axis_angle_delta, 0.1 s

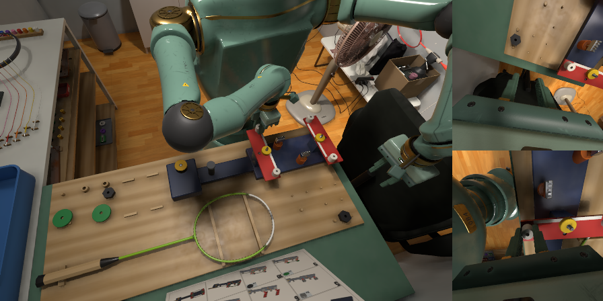R 274 -43 123, 0 0 -100, 100 4 0, 21. L 576 168 192, 0 1 -100, -100 1 0, 35. Base. Camera 631 -325 733, -45 21 -87, 37 93 3

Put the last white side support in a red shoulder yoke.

right position: -0.1 0.0 -0.5; gripper: 0.0
base: 0.0 0.0 0.0
